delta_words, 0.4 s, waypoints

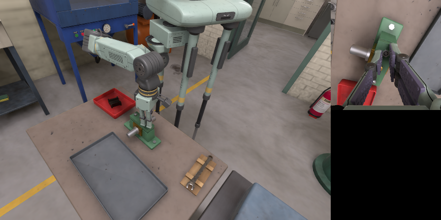R -28 505 465, 0 100 0, -38 0 -93, 12. Base. Camera 620, 6 69 73, 100 -8 0

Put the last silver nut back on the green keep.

R right 2 down 1 away 1 cw 56 close 4 B500500500
